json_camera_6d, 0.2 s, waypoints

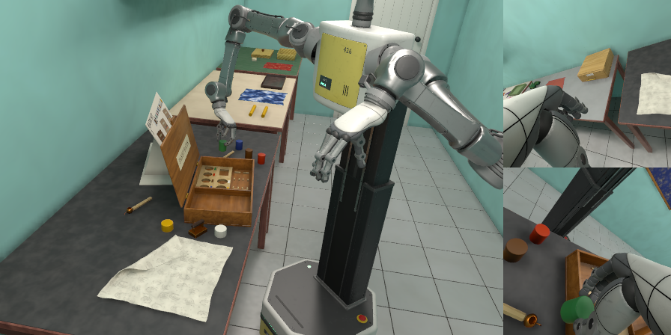R -131 -124 1831, -29 90 34, 78 42 -47, 30, tips 15 27 134, 26 73 136, 7 73 136, -11 47 60. L 191 -3 861, -6 89 46, 86 -19 48, 104, tips 9 10 133, 25 -112 135, 7 -113 135, -11 -113 131. Base. Camera 868, 6 -89 -46
{"right": {"position": [-0.131, -0.124, 1.831], "rotation": [0.563, -0.128, 0.816, 0.776, 0.423, -0.468], "gripper": 0.030, "thumb": [0.015, 0.027, 0.134], "index": [0.026, 0.073, 0.136], "middle": [0.007, 0.073, 0.136], "ring": [-0.011, 0.047, 0.060]}, "left": {"position": [0.191, -0.003, 0.861], "rotation": [-0.509, -0.423, 0.749, 0.859, -0.192, 0.475], "gripper": 0.104, "thumb": [0.009, 0.010, 0.133], "index": [0.025, -0.112, 0.135], "middle": [0.007, -0.113, 0.135], "ring": [-0.011, -0.113, 0.131]}, "base": [0.000, 0.000, 0.000]}

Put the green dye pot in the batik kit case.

{"right": {"position": [-0.181, -0.086, 1.772], "rotation": [0.567, -0.125, 0.814, 0.773, 0.425, -0.472], "gripper": 0.016, "thumb": [0.016, 0.044, 0.130], "index": [0.024, 0.065, 0.134], "middle": [0.006, 0.063, 0.133], "ring": [-0.011, 0.046, 0.061]}, "left": {"position": [0.191, -0.002, 0.861], "rotation": [-0.509, -0.424, 0.749, 0.859, -0.191, 0.476], "gripper": 0.104, "thumb": [0.009, 0.010, 0.133], "index": [0.025, -0.112, 0.135], "middle": [0.007, -0.113, 0.135], "ring": [-0.011, -0.113, 0.131]}, "base": [0.000, 0.000, 0.000]}
